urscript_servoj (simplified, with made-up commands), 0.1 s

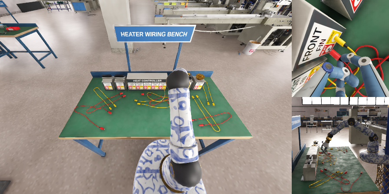R joints -7 49 -30 87 55 32 126, 687 -110 44, 44 1 -90, -90 -4 -44, 15, tips 0 27 100, 9 4 144, -8 4 143. Torso joints 539. Base. Head 0 49. Camera 18 151 711, 66 0 -75, 0 -100 0
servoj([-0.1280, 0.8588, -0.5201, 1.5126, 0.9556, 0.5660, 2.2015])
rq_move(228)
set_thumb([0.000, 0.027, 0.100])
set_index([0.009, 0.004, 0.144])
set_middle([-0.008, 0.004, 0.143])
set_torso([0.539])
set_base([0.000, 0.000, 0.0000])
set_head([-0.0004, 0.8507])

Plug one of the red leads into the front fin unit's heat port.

servoj([-0.1324, 0.8789, -0.5340, 1.4770, 0.9405, 0.5914, 2.2312])
rq_move(255)
set_index([-0.002, 0.003, 0.138])
set_middle([0.004, 0.002, 0.137])
